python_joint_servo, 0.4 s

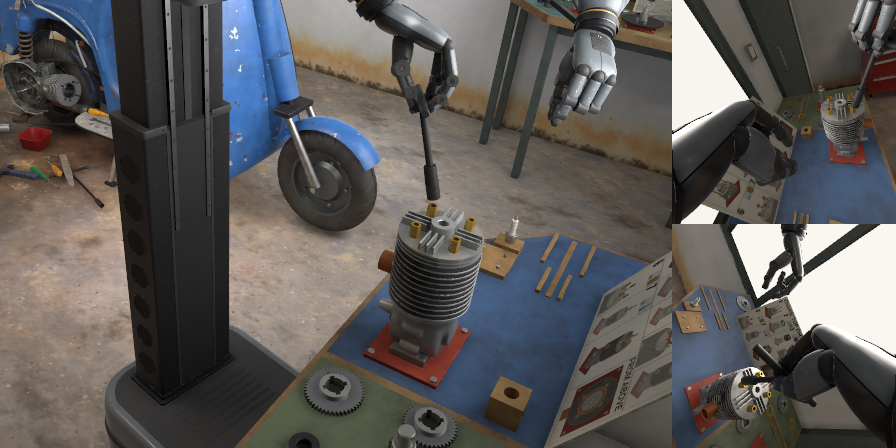R joints 111 49 -103 127 -131 57 -106, 441 13 385, 28 -18 -94, 74 66 9, 0, tips 17 38 123, 24 52 124, 6 54 124, -13 57 120. L joints 51 84 -63 106 125 -39 -30, 552 239 344, -11 -28 -95, -68 72 -13, 8, tips 17 -30 123, 25 -63 125, 6 -44 75, -13 -40 66. Torso joints 857. Base. Camera 910 -750 755, -52 66 -55, 75 66 9
right.servo_j([1.934, 0.856, -1.798, 2.215, -2.287, 0.997, -1.850])
right.gripper.move(0.000)
right.move_thumb(0.017, 0.038, 0.123)
right.move_index(0.024, 0.052, 0.124)
right.move_middle(0.006, 0.054, 0.124)
right.move_ring(-0.013, 0.057, 0.120)
left.servo_j([0.895, 1.473, -1.091, 1.846, 2.176, -0.674, -0.527])
left.gripper.move(0.008)
left.move_thumb(0.017, -0.030, 0.123)
left.move_index(0.025, -0.063, 0.125)
left.move_middle(0.006, -0.044, 0.075)
left.move_ring(-0.013, -0.040, 0.066)
torso.move(0.857)
base.move(0.000, 0.000, 0.000)

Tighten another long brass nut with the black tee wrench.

right.servo_j([1.941, 0.868, -1.806, 2.204, -2.250, 0.991, -1.880])
right.move_thumb(0.017, 0.065, 0.111)
right.move_index(0.023, 0.040, 0.120)
right.move_middle(0.006, 0.041, 0.116)
right.move_ring(-0.013, 0.054, 0.118)
left.servo_j([0.894, 1.474, -1.091, 1.847, 2.177, -0.674, -0.526])
left.move_thumb(0.017, -0.030, 0.124)
left.move_index(0.025, -0.064, 0.125)
